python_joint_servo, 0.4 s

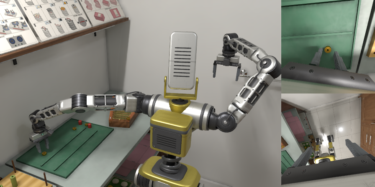R joints 154 29 -121 88 -38 99 -132, 376 -148 434, 0 0 -100, 0 -100 0, 110. L joints 76 132 -129 46 134 -65 -25, -193 713 56, 0 0 -100, -97 26 0, 38. Torso joints 389. Base. Camera -1030 -328 960, 81 41 -42, 44 -90 -1
right.servo_j([2.679, 0.500, -2.112, 1.538, -0.658, 1.735, -2.299])
right.gripper.move(0.110)
left.servo_j([1.332, 2.304, -2.248, 0.808, 2.344, -1.127, -0.429])
left.gripper.move(0.038)
torso.move(0.389)
base.move(0.000, 0.000, 0.000)

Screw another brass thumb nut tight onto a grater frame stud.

right.servo_j([2.679, 0.501, -2.112, 1.539, -0.658, 1.734, -2.299])
left.servo_j([1.461, 2.292, -2.275, 0.751, 2.250, -1.128, -0.419])
